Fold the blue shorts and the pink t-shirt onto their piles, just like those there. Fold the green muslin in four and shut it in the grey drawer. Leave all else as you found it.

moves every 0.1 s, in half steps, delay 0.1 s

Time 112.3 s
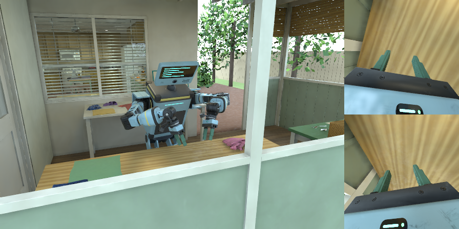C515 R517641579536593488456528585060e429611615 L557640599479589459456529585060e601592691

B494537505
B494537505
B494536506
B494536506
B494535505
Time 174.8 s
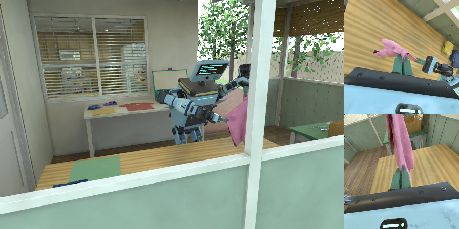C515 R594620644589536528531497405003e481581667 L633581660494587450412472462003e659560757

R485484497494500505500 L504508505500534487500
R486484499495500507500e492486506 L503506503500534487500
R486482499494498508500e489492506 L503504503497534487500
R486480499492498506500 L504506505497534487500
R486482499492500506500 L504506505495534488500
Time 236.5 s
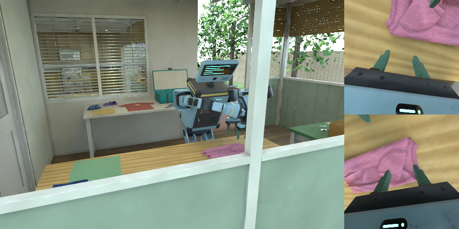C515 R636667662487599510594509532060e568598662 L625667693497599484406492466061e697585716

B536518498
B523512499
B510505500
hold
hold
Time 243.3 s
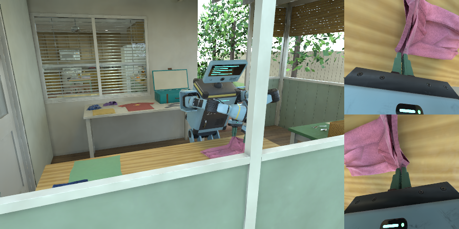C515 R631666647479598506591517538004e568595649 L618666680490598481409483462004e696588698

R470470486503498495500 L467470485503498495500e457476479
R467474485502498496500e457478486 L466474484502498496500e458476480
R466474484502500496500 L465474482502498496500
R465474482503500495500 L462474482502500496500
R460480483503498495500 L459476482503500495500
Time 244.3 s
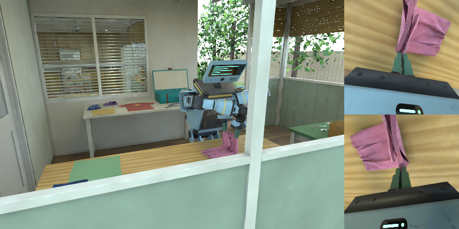C515 R611653638490599510591505541004e542588642 L597652670501599485409495459004e671580689

R480490491 L480488491
R491494495 L489494496
R499498498 L497498497e490492500
L500500500
hold
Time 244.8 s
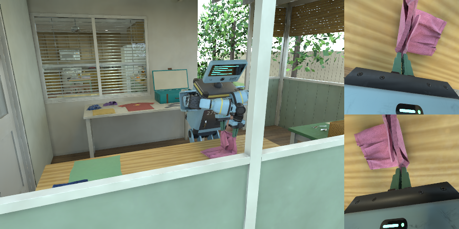C515 R609651637491599511591504541004e538587642 L594651669502599486409496459004e668578688

L500502500502500499500
L500500500
hold
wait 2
R503500500 L503500500 B500499500
R504500502 L507500502 B500497500
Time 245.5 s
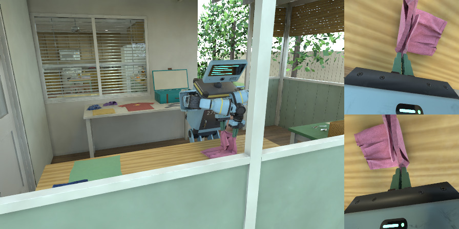C515 R609651637491599511591504541004e539587642 L594651669502599486409496459004e668578688

R508500504 L508500504 B500495500
R509500505 L508500504 B500494500
R511500504 L511500504 B500493500
R514500504 L515500506 B501493500
R516500507 L516500507 B501491500
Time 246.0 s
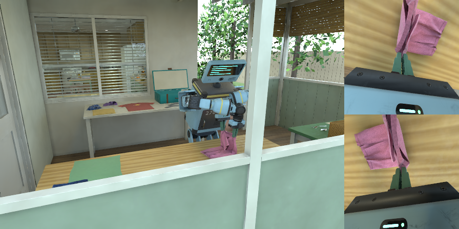C515 R609651637491599511591504541004e538587641 L594651669502599486409496459004e668578688

R519500508 L519500508 B500490500
R519500508 L519500508 B500489500
R522500511 L522500511 B501488500
R524500511 L524500511 B501487500
R526500510 L526500510 B501486500
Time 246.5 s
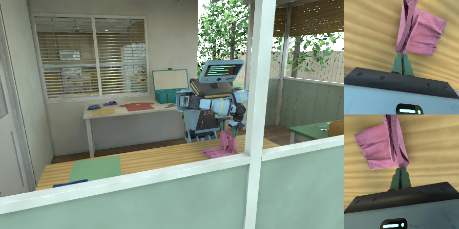C515 R609651637491599511591504541004e538588639 L594651669502599486409496459004e668578687

R526500510 L526500510 B501485500
R529500513 L529500513 B501485500
R529500513 L529500513 B500485500
R529500513 L530500512 B500484500
R529500513 L529500513e528492516 B501484500
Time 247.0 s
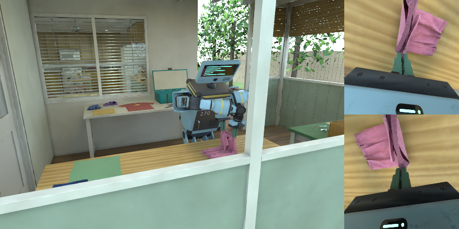C515 R609651637491599511591504541004e538588638 L594651669502599486409496459004e668578687

R529500513 L529500513 B501483500
R530500512 L531500513 B501483500
R530500512 L531500513 B501483501
R529502513 L529500513 B501484501
R531500513 L529500513 B501484500
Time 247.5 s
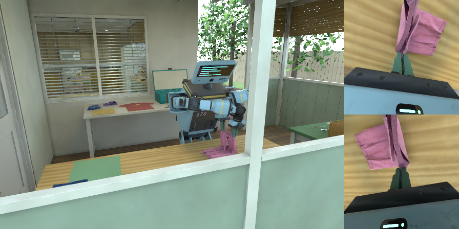C515 R609652637491599511591504541004e537589637 L594651669502599486409496459004e667577689

R530500512 L529500513 B501485500
R527500511 L527500511 B501485500
R527500511 L527500511 B501485500
R524500511 L524500511 B500486500
R523500509 L523500509500502500500e521494519 B500487500
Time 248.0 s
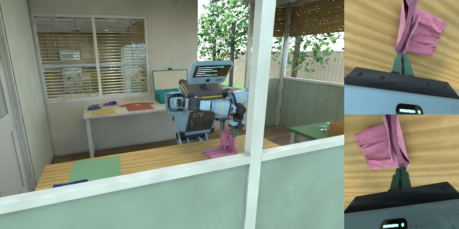C515 R608652637491599511591504541004e537590637 L594651669502599486409496459004e667577690

R523498509 L523500509 B501488500
R520500509 L520500509 B501489500
R518502506 L519500508 B501490500
R516500507 L516500507 B500491500
R514498507 L514500507 B500492500
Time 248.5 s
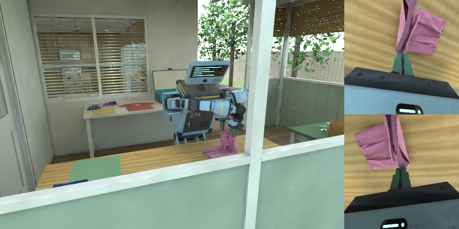C515 R608651637491599511591504541004e537591637 L594651669502599486409496459004e666577693

R512500505500502500500 L512500505 B500493500
R511500504 L511500504 B500495500
R507500502 L507500502 B500496500
R504500502 L505500503
R503500500
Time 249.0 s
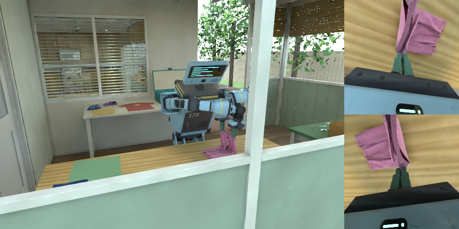C515 R608651637491599511591504540004e537591638 L594651669502599486409496459004e666577694

hold
hold
hold
hold
hold
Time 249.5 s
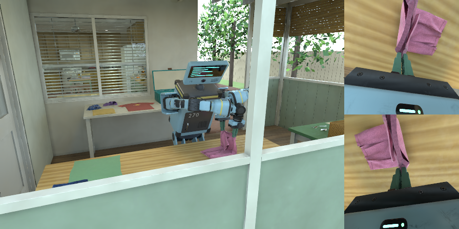C515 R608651637491599511591504540004e537591638 L594651669502599486409496459004e666577694

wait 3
Le506518498
Le512538495
Le509546492
Le508548494
Le509546495
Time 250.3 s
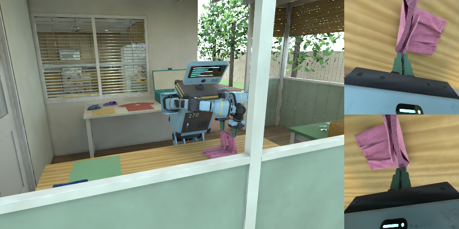C515 R608651637491599511591504540004e537591638 L594651669502599486409496460004e668587693

R496504498502500499500 L496504498500500497500e498536488
R486508496502500496500 L488508495502500496500e482522478
R477510491502498493500 L476512489502498493500e468506467
R470516486504498492500 L466516487504498492500
R465518485505498491500 L463518484504498492500
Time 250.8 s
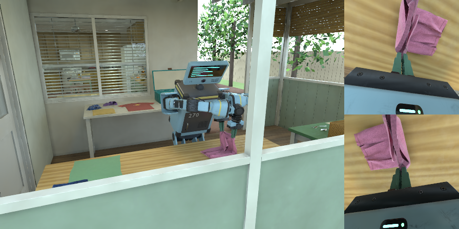C515 R605653635494599512591500541004e530592634 L590653668506599488409500459004e662592686

R462520485505498491500 L463520484502498490500
R465520485505498491500 L462520485504498489500
R465522485505498491500 L462522485505498491500
R467522485505498491500 L465522485504500492500
R470522486504500492500 L467522485504500492500
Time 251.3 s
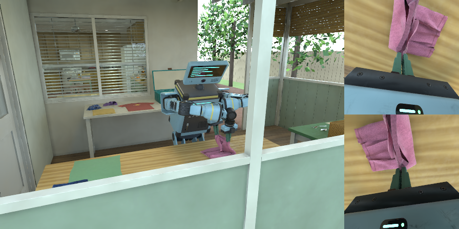C515 R595659631503599517590490543004e516597627 L580659663515599492410510458004e647594675

R471522487504500492500 L470522486504498492500
R469524487504500492500 L470524488504498492500
R469526487504498492500 L469526487502500493500
R471526487504498492500 L469526487502500493500
R474524487504500492500 L471526487503498495500
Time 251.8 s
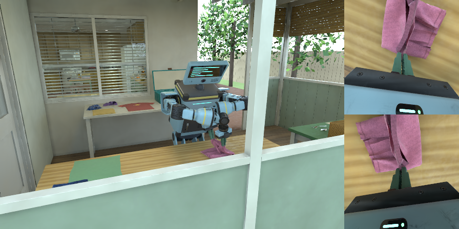C515 R586666627510597520588482543004e504602624 L571665659523597495411518457004e633598670

R474524490503500495500 L473526489505498493500e456510487
R476526489503498495500 L476526489504500492500
R478524489504500492500 L478524489502500493500
R480522491504500492500 L480524491502500493500
R481524492504498492500 L480524491502500493500
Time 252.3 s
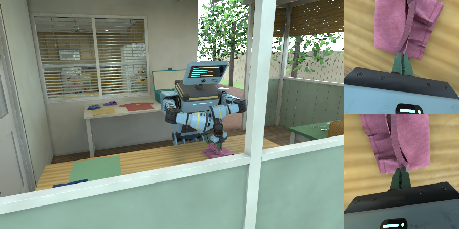C515 R580673624517596524587474542004e495607623 L564673656529596499413526457004e622602667

R482524491504498492500 L480524491503498495500
R484524493504500492500 L481524492505498493500
R485522494503500495500 L484524493504498492500
R485520494503498495500 L485522494502500493500
R488518495502498493500 L488518495503500495500
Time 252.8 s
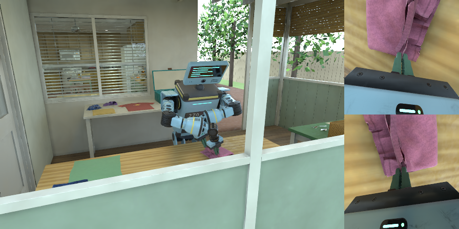C515 R575679622522594527584468543004e489612623 L559679654536593503416533457004e612607666

R491516495503500495500 L491514495502498496500
R495508497 L495510497
R499504498 L497506500
hold
R500500500
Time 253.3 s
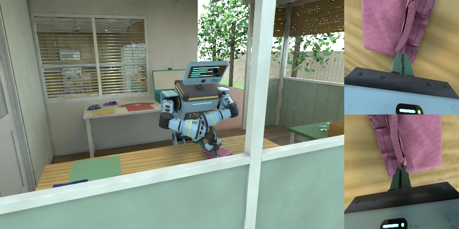C515 R573682621525592529583464542004e487614624 L557682653538593504417535457004e609609666

L500500500502500499500
hold
hold
R497500500497500505510 L497500500495500507510
R495502497492500512514 L495502497493500514513
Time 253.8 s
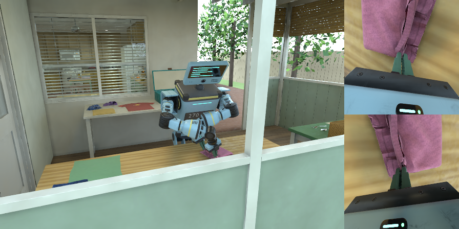C515 R573682621524593529583465542005e487614624 L557682653538593504417535457006e610609666

R493502495490500519500e529474497 L493502495491500520500
R491502495488500523509 L491502495489500522510
R489502493486498524500 L489500496488500523500
R488502495487500526510 L488500495486500527510
R488498492487500529500 L488500492484500528500e546498506
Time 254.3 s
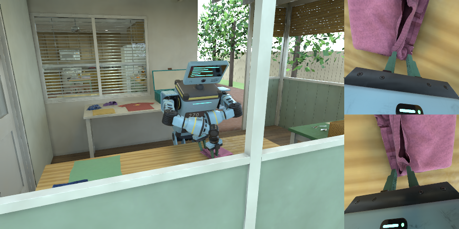C515 R571683620506598518588487546033e496607623 L555682652519598494412514455034e620609667

R488498492486500527505 L489500493486500527505
R489500493488500520500 L489498493491500520500
R491500495492500512500 L491498495495500512500
R488500495495500507500 L488500495498500507500
R486500493497498503500 L486502493499500506500
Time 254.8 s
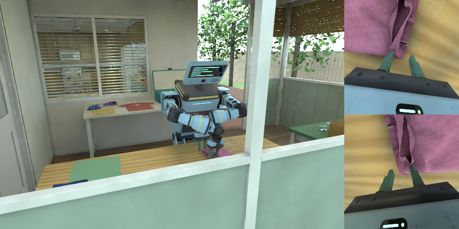C515 R568682618487599508589508546042e502604624 L552682650500599484411493454043e627610668

R485500491496498501500 L485502491501500504500
R482500491496500501503 L484500490
R484500493 L482500491501500502500
R485502491 L484500493503502503503
R486502493498500501500 L486500493
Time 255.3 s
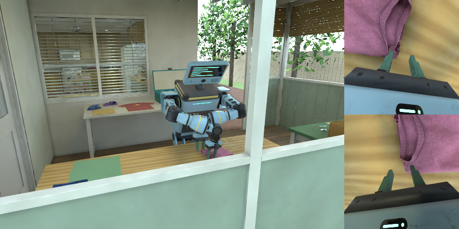C515 R563682616486599505588510546045e499603623 L547682648497599485412490454043e624611668

R488500495 L488500495501500502503
R489494496499500498500 L489494496
R490488498500502497504 L490488498500502500500
R493478498502504496500 L493478498500504500500
R493474498502506496506 L496472498500504500504
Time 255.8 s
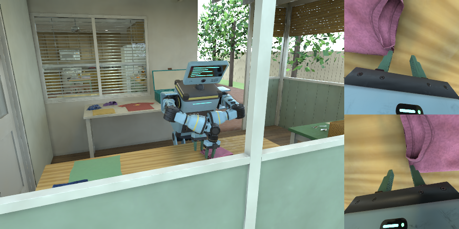C515 R560680615487599505589509545049e495602623 L544680647496599486411490456048e622611667

R496474498502506496500 L500472500500506500500
R497474500502508496500 L504476502500510500500
R500474500502512496500 L512476505500512500500e517478502
R500474500502518496503 L519474508500516500503
R500474500502522496500 L529472510500522500500
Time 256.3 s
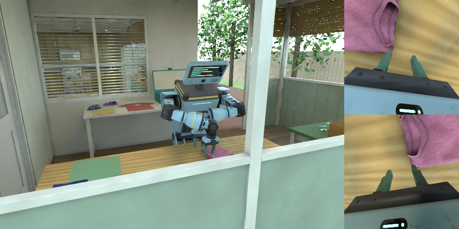C515 R559673614492599507593505537055e490599623 L546673647494599487407490464055e625605668

R500474500501524494500 L536474512500524500500
R502474499499526496500 L540476514499526498500
R500476500499528496504 L540478514499528498504
R501480502501528494500 L541480513500528500500
R502482499501528494500e488484502 L543482514500530500500
